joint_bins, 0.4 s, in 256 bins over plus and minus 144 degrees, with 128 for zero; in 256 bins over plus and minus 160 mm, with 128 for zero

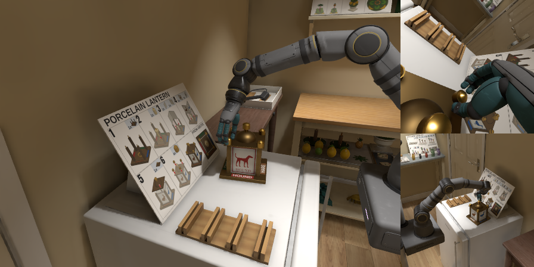R joints 14 37 13 74 31 66 -93, 559 56 135, 1 -1 -100, 24 97 0, 28, tips 13 19 104, 17 59 106, 4 59 106. Torso joints 542. Base. Camera 344 727 459, 39 -83 -40, -91 -41 -3

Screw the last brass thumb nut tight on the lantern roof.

128 131 128 124 127 132 126 87 128 128 128 128 128 128 128 128 128 128 128 128 128
